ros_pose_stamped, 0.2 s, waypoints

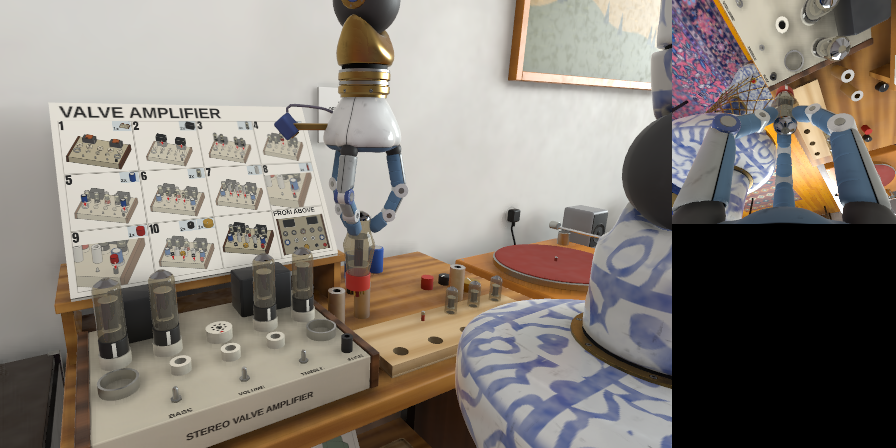R 349 174 1023, 1 0 -100, 57 -82 1, 20, tips 0 -16 146, 16 10 146, -16 9 146. Base. Camera -84 456 1151, 84 -48 -25, -49 -87 1
pose: {position: {x: 0.3489, y: 0.1744, z: 1.0228}, orientation: {x: 0.954, y: 0.300, z: 0.006, w: 0.002}}
gripper: {position: 0.0198}
thumb: {thumb_x: 0.0000, thumb_y: -0.0164, thumb_z: 0.1458}
index: {index_x: 0.0164, index_y: 0.0096, index_z: 0.1458}
middle: {middle_x: -0.0158, middle_y: 0.0093, middle_z: 0.1460}
base: {forward: 0.0000, left: 0.0000, turn_left: 0.000}

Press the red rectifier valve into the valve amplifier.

pose: {position: {x: 0.3672, y: 0.2312, z: 1.0559}, orientation: {x: 0.762, y: 0.647, z: 0.003, w: 0.003}}
gripper: {position: 0.0051}
thumb: {thumb_x: 0.0000, thumb_y: 0.0078, thumb_z: 0.1318}
index: {index_x: -0.0135, index_y: -0.0078, index_z: 0.1239}
middle: {middle_x: 0.0142, middle_y: -0.0083, middle_z: 0.1238}
base: {forward: 0.0001, left: 0.0001, turn_left: 0.000}
